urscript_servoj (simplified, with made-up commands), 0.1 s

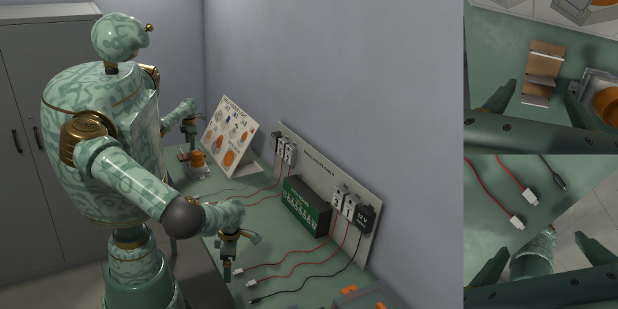R joints 75 31 -117 97 -131 68 -122, 382 -154 897, 0 0 -100, 0 -100 0, 110. L joints -6 23 69 77 56 -118 -1, 101 659 880, 0 -1 -100, 47 -88 1, 80. Torso joints 483. Base. Camera 450 -973 1780, -7 86 -50, 100 9 1
right: servoj([1.3087, 0.5335, -2.0427, 1.6871, -2.2779, 1.1824, -2.1363])
right: rq_move(0)
left: servoj([-0.1102, 0.4013, 1.2101, 1.3402, 0.9781, -2.0631, -0.0182])
left: rq_move(70)
set_torso([0.483])
set_base([0.000, 0.000, 0.0000])

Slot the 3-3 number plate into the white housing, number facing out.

left: servoj([-0.1112, 0.4013, 1.2051, 1.3346, 0.9727, -2.0500, -0.0242])
set_base([0.000, 0.000, -0.0001])
